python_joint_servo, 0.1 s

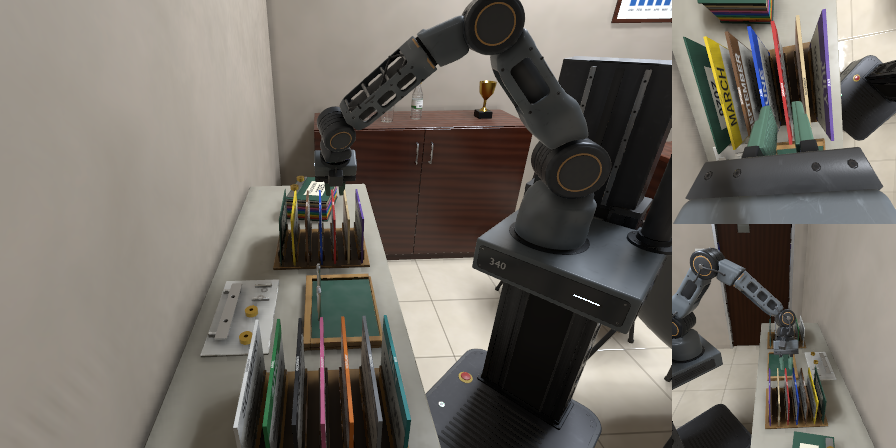R joints 53 31 100 -37 49 -77, 286 -442 201, -30 -36 -88, -76 65 -1, 22. Torso joints 546. Base. Camera 908 212 569, -61 -64 -46, -72 70 -1
arm.servo_j([0.924, 0.540, 1.747, -0.653, 0.850, -1.342])
arm.gripper.move(0.022)
torso.move(0.546)
base.move(0.000, 0.000, 0.000)

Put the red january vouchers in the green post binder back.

arm.servo_j([0.928, 0.560, 1.741, -0.663, 0.843, -1.330])
